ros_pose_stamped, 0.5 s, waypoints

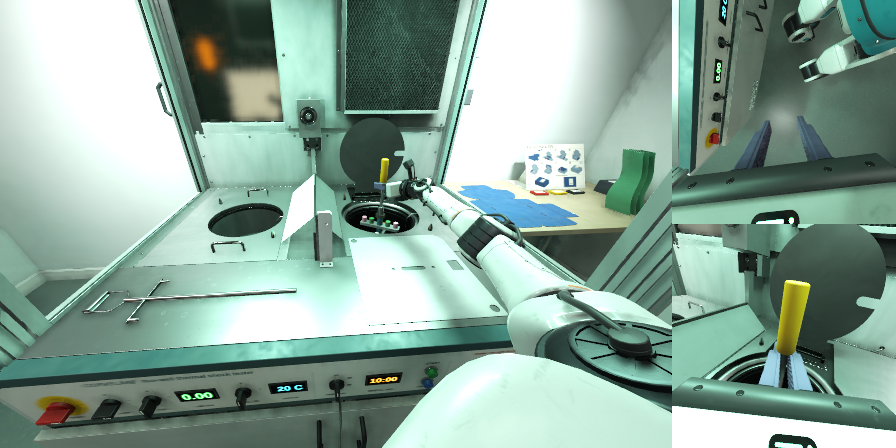R 658 -790 972, 91 -32 -26, -33 -95 0, 12. L 341 187 978, 0 0 -100, -96 28 0, 48. Base. Head -43 30. Camera 139 -65 1292, 63 -59 -50, -68 -73 0
right_pose: {position: {x: 0.6583, y: -0.7896, z: 0.9717}, orientation: {x: 0.782, y: -0.130, z: 0.600, w: 0.102}}
right_gripper: {position: 0.0116}
left_pose: {position: {x: 0.3410, y: 0.1871, z: 0.9784}, orientation: {x: 0.602, y: -0.799, z: -0.001, w: 0.001}}
left_gripper: {position: 0.0484}
base: {forward: 0.0000, left: 0.0000, turn_left: 0.000}
head: {pan: -0.750, tilt: 0.518}

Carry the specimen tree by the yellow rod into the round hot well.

right_pose: {position: {x: 0.6565, y: -0.7887, z: 0.9395}, orientation: {x: 0.782, y: -0.130, z: 0.601, w: 0.102}}
right_gripper: {position: 0.0000}
left_pose: {position: {x: 0.3396, y: 0.1898, z: 0.9345}, orientation: {x: 0.602, y: -0.799, z: 0.001, w: 0.001}}
